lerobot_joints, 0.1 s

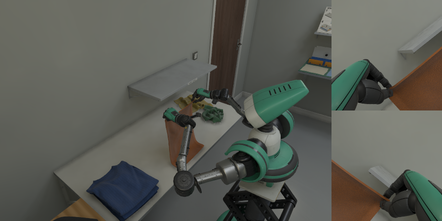R joints 50 35 -22 125 24 -75 31, 566 -140 371, 61 12 -78, 76 16 63, 0, tips 15 38 125, 17 51 125, 7 45 63, -10 43 56, -22 42 51. L joints 75 58 -53 125 33 -62 55, 566 133 368, 60 -15 -78, -76 18 -62, 0, tips 14 -40 125, 16 -53 126, 6 -45 63, -10 -43 56, -22 -41 51. Torso joints 261. Base. Camera -196 1052 1170, 55 -65 -53, -77 -64 -2
{"right_j1.pos": 50.1, "right_j2.pos": 34.8, "right_j3.pos": -22.4, "right_j4.pos": 125.1, "right_j5.pos": 24.2, "right_j6.pos": -75.3, "right_j7.pos": 31.0, "right_grip.pos": 0, "right_thumb_x.pos": 14.6, "right_thumb_y.pos": 37.7, "right_thumb_z.pos": 124.7, "right_index_x.pos": 16.7, "right_index_y.pos": 50.9, "right_index_z.pos": 125.5, "right_middle_x.pos": 6.7, "right_middle_y.pos": 45.2, "right_middle_z.pos": 62.6, "right_ring_x.pos": -10.0, "right_ring_y.pos": 42.7, "right_ring_z.pos": 55.7, "right_little_x.pos": -21.7, "right_little_y.pos": 41.6, "right_little_z.pos": 50.8, "left_j1.pos": 75.2, "left_j2.pos": 57.6, "left_j3.pos": -53.2, "left_j4.pos": 124.9, "left_j5.pos": 33.2, "left_j6.pos": -61.5, "left_j7.pos": 55.1, "left_grip.pos": 0, "left_thumb_x.pos": 13.6, "left_thumb_y.pos": -40.2, "left_thumb_z.pos": 125.2, "left_index_x.pos": 16.3, "left_index_y.pos": -53.2, "left_index_z.pos": 126.1, "left_middle_x.pos": 6.3, "left_middle_y.pos": -44.9, "left_middle_z.pos": 63.0, "left_ring_x.pos": -9.9, "left_ring_y.pos": -43.0, "left_ring_z.pos": 55.9, "left_little_x.pos": -21.8, "left_little_y.pos": -41.4, "left_little_z.pos": 50.8, "t1.pos": 261.2, "forward.pos": 0.0, "left.pos": 0.0, "turn_left.pos": 0.0}

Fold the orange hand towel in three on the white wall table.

{"right_j1.pos": 48.5, "right_j2.pos": 33.9, "right_j3.pos": -23.8, "right_j4.pos": 121.0, "right_j5.pos": 22.0, "right_j6.pos": -70.0, "right_j7.pos": 30.1, "right_grip.pos": 0, "right_thumb_x.pos": 17.8, "right_thumb_y.pos": 62.0, "right_thumb_z.pos": 114.8, "right_index_x.pos": 21.3, "right_index_y.pos": 27.0, "right_index_z.pos": 114.0, "right_middle_x.pos": 6.7, "right_middle_y.pos": 44.9, "right_middle_z.pos": 63.2, "right_ring_x.pos": -10.3, "right_ring_y.pos": 42.4, "right_ring_z.pos": 55.9, "right_little_x.pos": -21.2, "right_little_y.pos": 41.3, "right_little_z.pos": 51.1, "left_j1.pos": 72.7, "left_j2.pos": 55.7, "left_j3.pos": -54.6, "left_j4.pos": 120.9, "left_j5.pos": 28.8, "left_j6.pos": -57.8, "left_j7.pos": 55.2, "left_grip.pos": 0, "left_thumb_x.pos": 18.2, "left_thumb_y.pos": -69.8, "left_thumb_z.pos": 112.0, "left_index_x.pos": 22.3, "left_index_y.pos": -24.9, "left_index_z.pos": 111.9, "left_middle_x.pos": 6.3, "left_middle_y.pos": -44.6, "left_middle_z.pos": 63.1, "left_ring_x.pos": -10.1, "left_ring_y.pos": -43.3, "left_ring_z.pos": 55.7, "left_little_x.pos": -21.4, "left_little_y.pos": -41.4, "left_little_z.pos": 50.7, "t1.pos": 261.2, "forward.pos": 0.0, "left.pos": 0.1, "turn_left.pos": 0.0}
